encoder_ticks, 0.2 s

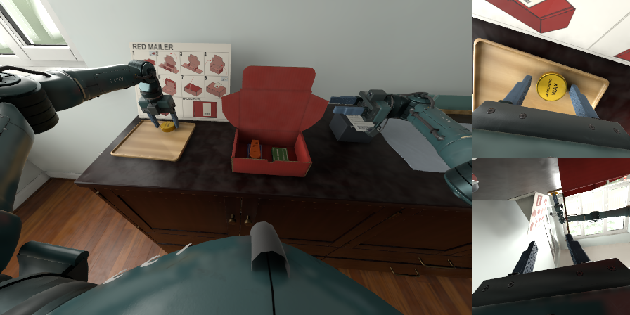R joints 77 32 -67 26 -23 94 -93, 624 -233 155, 6 100 -7, -100 7 0, 55. L joints 98 41 -110 53 -78 76 -162, 614 380 26, 10 0 -99, 12 -99 1, 74. Torso joints 370. Base. Head 9 46. Camera 109 12 400, 69 10 -72, 15 -99 0
2922,2417,1290,2345,1781,3119,986,55,3158,2511,800,2657,1164,2911,207,74,370,0,0,2048,2146,2570

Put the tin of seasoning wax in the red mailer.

2922,2417,1290,2345,1781,3119,985,55,3154,2510,801,2655,1163,2907,206,71,370,0,0,2048,2148,2569
